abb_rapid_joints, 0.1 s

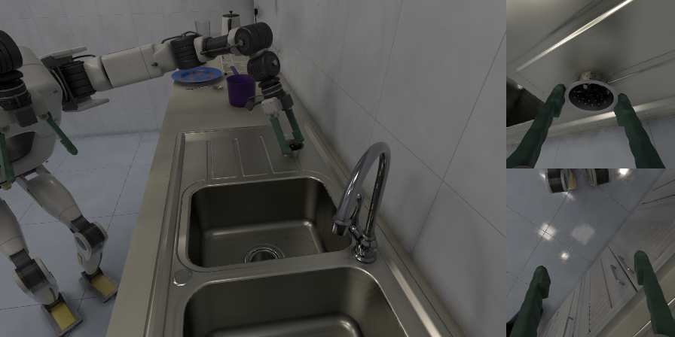R joints 170 2 -90 98 -84 44 -171, 455 18 981, -9 1 -100, 0 100 1, 124. L joints 145 49 -91 53 -79 -2 98, 804 582 883, 43 4 -90, -9 100 0, 73. Torso joints 202. Camera 1213 -142 1356, -51 65 -57, 79 61 -2
T_ROB_R: MoveAbsJ [170.0,1.6,-89.7,97.6,-83.9,44.1,-171.2], vmax, fine, tool0;
T_ROB_R: g_MoveTo 124.0;
T_ROB_L: MoveAbsJ [145.3,48.9,-90.7,52.8,-79.0,-2.4,98.4], vmax, fine, tool0;
T_ROB_L: g_MoveTo 73.4;
Set_torso [202.1];

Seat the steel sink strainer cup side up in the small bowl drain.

T_ROB_R: MoveAbsJ [170.0,1.6,-89.7,97.7,-83.9,44.1,-171.2], vmax, fine, tool0;
T_ROB_L: MoveAbsJ [145.9,48.6,-90.7,52.3,-79.6,-2.4,98.2], vmax, fine, tool0;
T_ROB_L: g_MoveTo 68.8;
